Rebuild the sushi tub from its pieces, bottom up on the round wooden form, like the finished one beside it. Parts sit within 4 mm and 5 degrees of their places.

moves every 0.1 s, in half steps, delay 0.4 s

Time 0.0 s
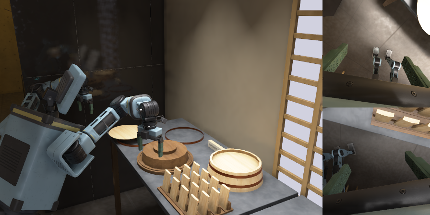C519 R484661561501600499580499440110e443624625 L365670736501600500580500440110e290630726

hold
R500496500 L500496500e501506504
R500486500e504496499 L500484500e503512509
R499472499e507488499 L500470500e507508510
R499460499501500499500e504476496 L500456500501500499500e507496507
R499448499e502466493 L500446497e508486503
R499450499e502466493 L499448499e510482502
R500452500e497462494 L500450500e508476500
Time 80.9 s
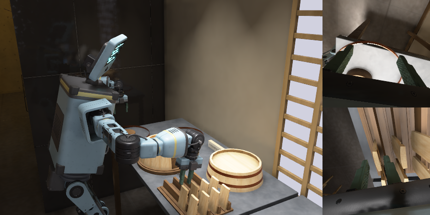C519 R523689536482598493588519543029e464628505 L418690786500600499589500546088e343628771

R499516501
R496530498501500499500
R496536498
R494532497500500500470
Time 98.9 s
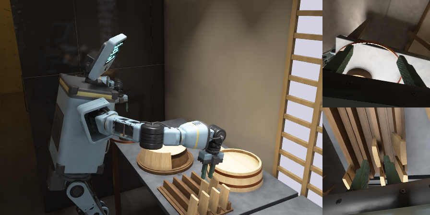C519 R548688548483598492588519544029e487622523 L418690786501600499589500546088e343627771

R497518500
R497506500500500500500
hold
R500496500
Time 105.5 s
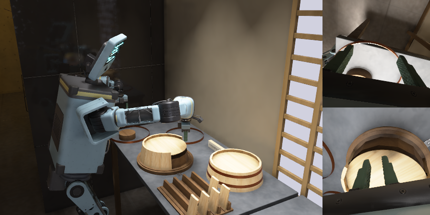C519 R533683641501599517500517401023e506611564 L418690786501600499589500546088e343627771

R535508386500420500500
R538506383499418499503e484504469
R538508381499418499500e486500474
R540506379500418500500e489502480
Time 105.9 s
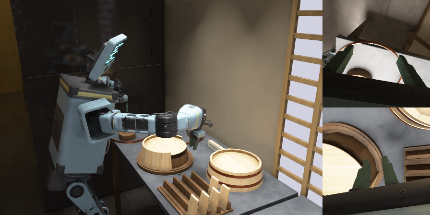C519 R541685616491598515555518418023e502620546 L418689786501600499589500546088e343627771

R538508378499416501500
R540506379499416499500
R539508382499418499503
R538506392500426500500
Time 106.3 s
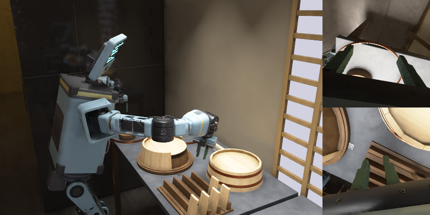C519 R549686590484598507591518463027e499622539 L418690786501600499589500546088e343627771

R529504417500442500500
R520504445499460499500e500496500
R511500473499480499500
R504498493499494499500
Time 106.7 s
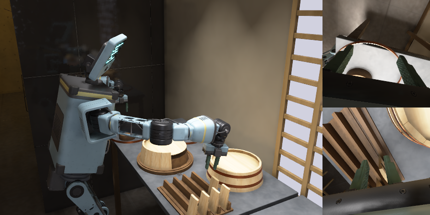C519 R557688564482598497596518521030e497624536 L418689786501600499589500546088e343627771

hold
hold
hold
R500504500
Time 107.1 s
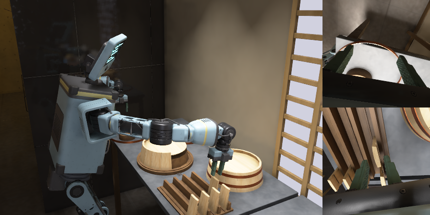C519 R561688554483598493588518544030e497624535 L418689786501600499589500546088e343627771

R497516500
R496530498
R494534497500498500500
R496530498500498500470
R497518500
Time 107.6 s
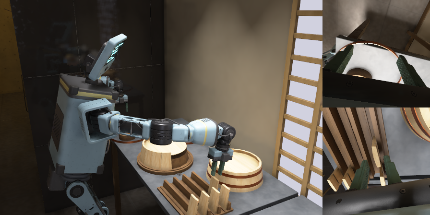C519 R561688554484598492588518544030e497624535 L418690786501600499589500546088e343627771

hold
hold
R500496500
R500472500
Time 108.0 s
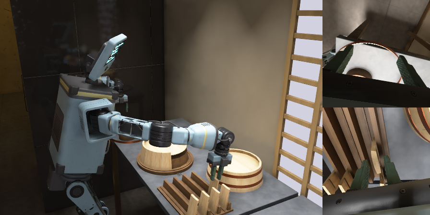C519 R560695554484598492588518544022e497626535 L418689786501600499589500546088e343627771

R500442500
R500410500
R498392504500504500500e497460497
R494390522500518500500e501460504
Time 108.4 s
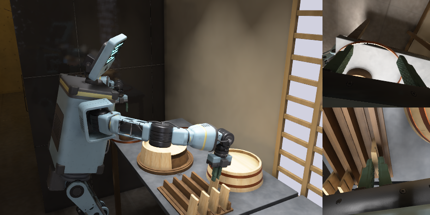C519 R560695554484598492588518544009e497627535 L418690786501600499589500546088e343627771

R489400546500536500500e501462510
R484430573500556500500
R478464590500572500500
R478488601500580500500
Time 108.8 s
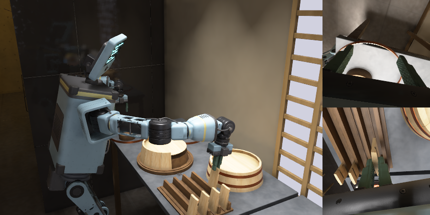C519 R560678554484598493588517544009e495621533 L418689786501600499589500546088e343627771

R478496604500584500500
R479500606500586500500
R479500606501586499500e507490516
R479502606501586499500
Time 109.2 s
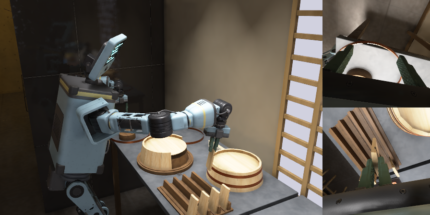C519 R556662568483599499598517507009e496615536 L418690786501600499589500546088e343627771

R479500606500586497500
R478502604500586500500
R479500603500586500500e516482540
R481500601500586500500
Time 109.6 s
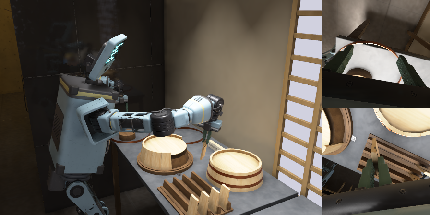C519 R552662591486599508584516448009e498614539 L418689786501600499589500546088e343627771

R479498603500586500500
R479500603500586500500
R481502601499586501500
R481502601499586501500e514474584
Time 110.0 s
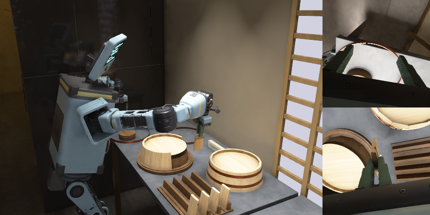C519 R547662613495599514537515408009e501612546 L418690786500600499589500546088e343627771

R479502600499586501500e509472591
R478504601500586500500e505478595
R479516597500584500500
R483544580500570500500
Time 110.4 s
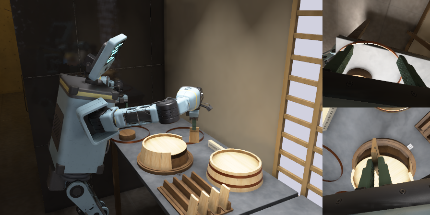C519 R543662636504599513475514404009e505608560 L418689786501600499589500546088e343627771

R486572561500554500500
R492590532500530500500
R498592510500512500500e505538520
R500578500
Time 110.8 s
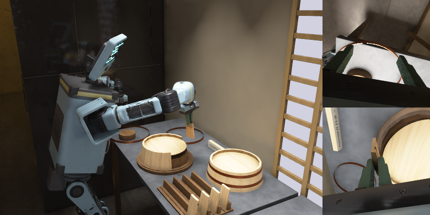C519 R538664657510599508423512437009e506604581 L418690786501600499589500546088e343627771

R500556500
R500530500
hold
hold
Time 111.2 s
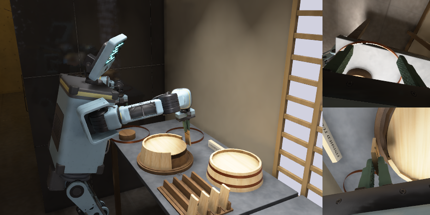C519 R536682666511599504410512459009e507612591 L418690786501600499589500546088e343627771

hold
R493504496
R485508493501500501500
R482508490
